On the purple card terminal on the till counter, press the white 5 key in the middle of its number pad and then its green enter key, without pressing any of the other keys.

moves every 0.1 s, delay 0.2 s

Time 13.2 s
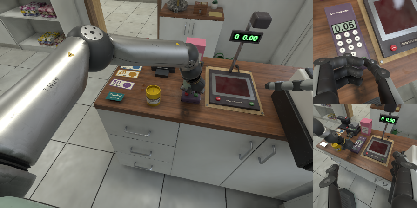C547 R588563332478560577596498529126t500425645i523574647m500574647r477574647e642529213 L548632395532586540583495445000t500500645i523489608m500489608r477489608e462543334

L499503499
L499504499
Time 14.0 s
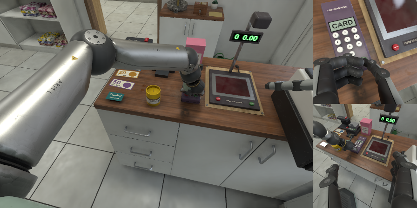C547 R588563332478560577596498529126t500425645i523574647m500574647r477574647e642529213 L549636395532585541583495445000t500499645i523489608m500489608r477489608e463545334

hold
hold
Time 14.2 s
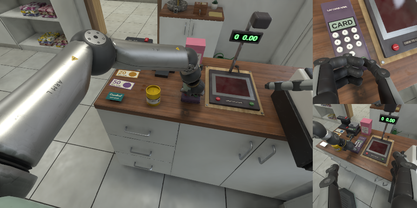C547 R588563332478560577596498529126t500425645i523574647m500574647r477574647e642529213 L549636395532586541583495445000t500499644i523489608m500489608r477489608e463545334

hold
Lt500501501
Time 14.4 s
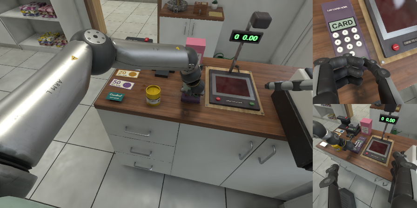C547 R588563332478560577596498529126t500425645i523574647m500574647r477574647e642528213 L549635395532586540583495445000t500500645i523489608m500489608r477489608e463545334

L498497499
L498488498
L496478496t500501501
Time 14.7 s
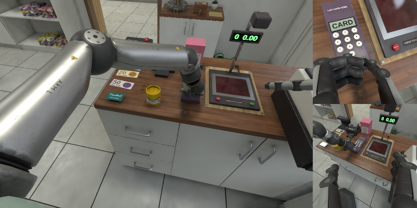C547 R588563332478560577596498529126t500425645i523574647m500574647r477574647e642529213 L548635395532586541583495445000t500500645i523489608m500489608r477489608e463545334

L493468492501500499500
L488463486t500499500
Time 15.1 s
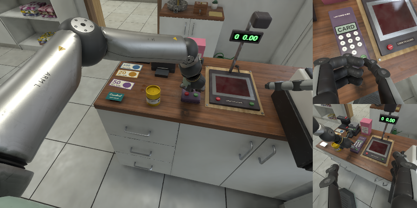C547 R588563332478560577596498529126t500425645i523574647m500574647r477574647e642529213 L546625393533585541583495445000t500501646i523489608m500489608r477489608e459539334

L480472477
L482478479501500499500
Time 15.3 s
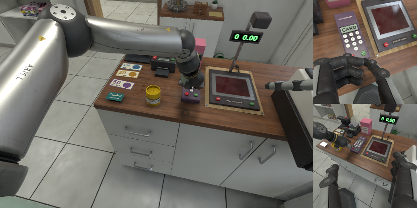C547 R588563332478560577596498529126t500425645i523574647m500574647r477574647e642529213 L543617388534584542583494445000t500500645i523489608m500489608r477489608e452534334

L487486484
L491491489
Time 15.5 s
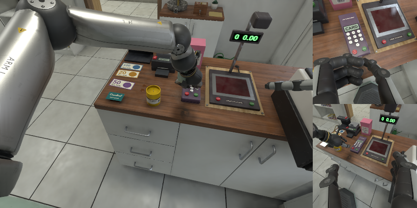C547 R588563332478560577596498529126t500425645i523574647m500574647r477574647e642529213 L539611383534583543583494445000t500500645i523489608m500489608r477489608e446529334

L496496494
L498499498
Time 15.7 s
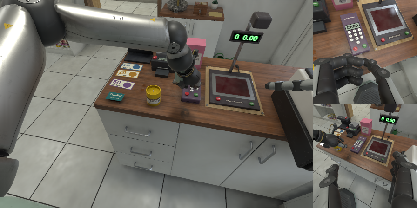C547 R588563332478560577596498529126t500425645i523574647m500574647r477574647e642529213 L536609380535583544583494445000t500500645i523489608m500489608r477489608e442527333

hold
hold
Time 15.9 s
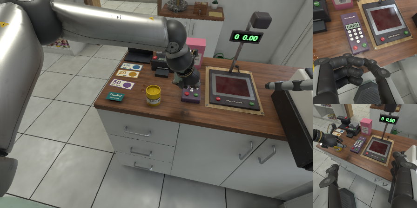C547 R588563332478560577596498529126t500425645i523574647m500574647r477574647e642529213 L536608379535583544583494445000t500500645i523489608m500489608r477489608e441526333

Lt500501501i500500501m500500501r500500501
Lt500513505i500496513m500496513r500496513
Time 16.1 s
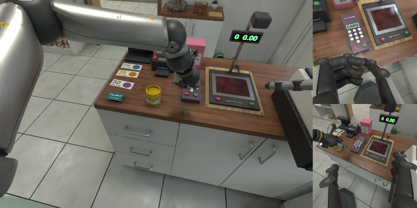C547 R588563332478560577596498529126t500425645i523574647m500574647r477574647e642529213 L536609379535583543583494445000t500500645i523489608m500489608r477489608e441526333

Lt500536508i500478532m500478532r500478532
Lt500554505i500452537m500452537r500452537
Lt500562497i500443524m500443524r500443524
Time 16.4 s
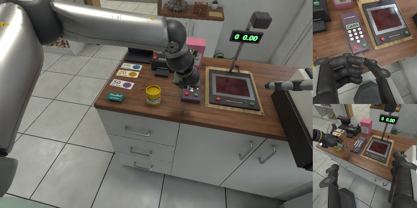C547 R588563332478560577596498529126t500425645i523574647m500574647r477574647e642529213 L536609379535583543583494445000t500505647i523487616m500487616r477487616e441526333

hold
Lt500531492
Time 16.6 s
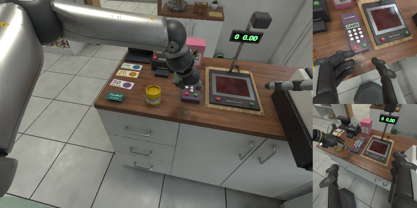C547 R588563332478560577596498529126t500425645i523574647m500574647r477574647e642529213 L536609379535583543583494445060t500535653i523458645m500458645r477458645e441526333

Li500493499m500493499r500493499
hold
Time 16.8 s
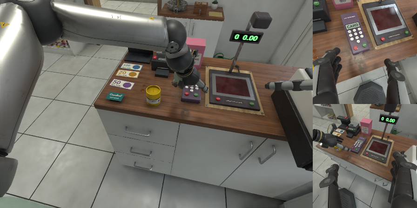C547 R588563332478560577596498529126t500425645i523574647m500574647r477574647e642529213 L536609379535583543583494445117t500565649i523430648m500430647r477430648e441526333

hold
hold
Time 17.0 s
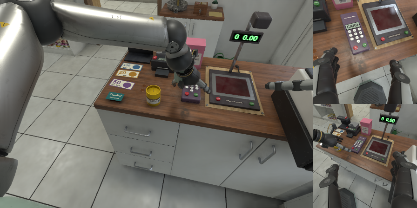C547 R588563332478560577596498529126t500425645i523574647m500574647r477574647e642529213 L536609379535583543583494445126t500573646i523426647m500426647r477426647e441526333

hold
hold
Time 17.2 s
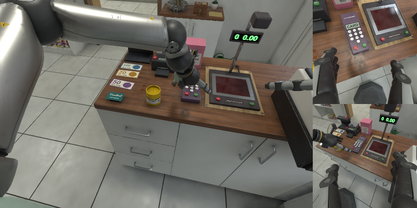C547 R588563332478560577596498529126t500425645i523574647m500574647r477574647e642529213 L536609379535583543583494445126t500574645i523426647m500426647r477426647e441526333

hold
hold
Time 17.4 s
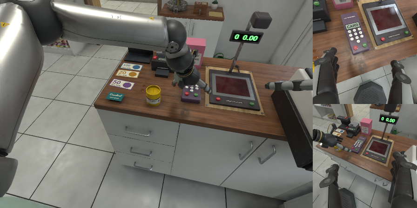C547 R588563332478560577596498529126t500425645i523574647m500574647r477574647e642529213 L536609379535583543583494445126t500575645i523426647m500426647r477426647e441526333

hold
hold
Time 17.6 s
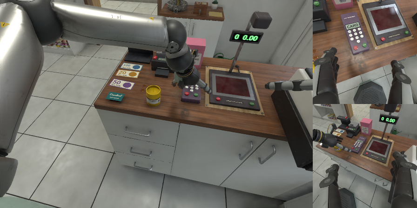C547 R588563332478560577596498529126t500425645i523574647m500574647r477574647e642529213 L536609379535583543583494445126t500575645i523426647m500426647r477426647e441526333

hold
hold
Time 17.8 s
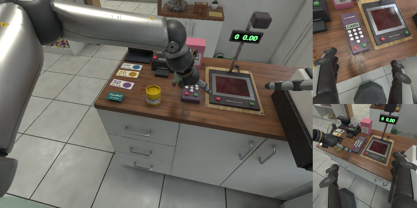C547 R588563332478560577596498529126t500425645i523574647m500574647r477574647e642529213 L536609379535583543583494445126t500575645i523426647m500426647r477426647e441526333

done
